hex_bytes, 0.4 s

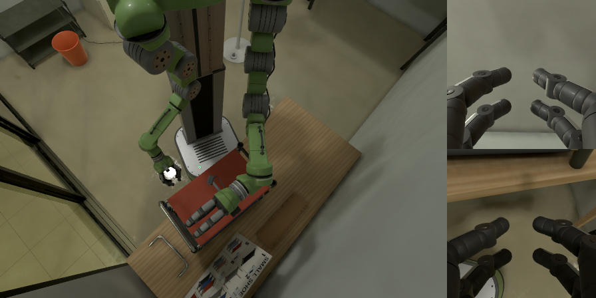R -211 1256 296, 39 77 -51, -79 -1 -62, 22, tips 18 -19 146, 18 19 147, -18 19 146, -18 -19 147. L -59 741 37, -77 0 -64, 0 100 -1, 20, tips 19 18 146, 18 -18 147, -18 -18 147, -18 18 147. Base. Camera 1303, 3 94 35, 100 -3 0

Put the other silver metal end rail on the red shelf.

7F68127FF800800800D3180080080080080080080080080080080080080E80481D800800800D718008008008008008008008008008008008007F84B78DF
